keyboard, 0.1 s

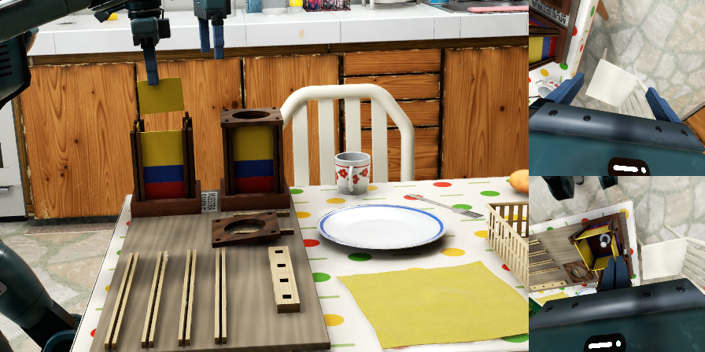R -228 272 1600, 6 100 0, -7 0 100, 1. L -125 253 1836, 1 100 0, -31 0 95, 110. Base. Camera 532, -1 29 96, 100 3 0

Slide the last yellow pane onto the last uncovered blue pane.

R> f2 x1
